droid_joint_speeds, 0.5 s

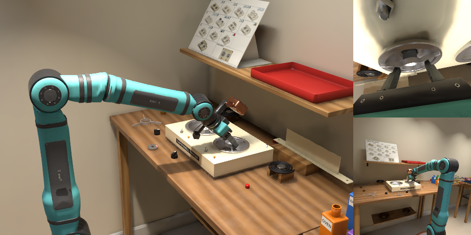R joints 26 -6 115 8 32 -12, 662 -271 91, 61 -21 -77, 33 94 0, 63. Base. Camera -606 -1194 826, 67 64 -38, 69 -72 -1

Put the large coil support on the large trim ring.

[-0.10, -0.04, -0.09, -0.15, 0.20, 0.28, 0.43, 0.000, 0.000, 0.000]
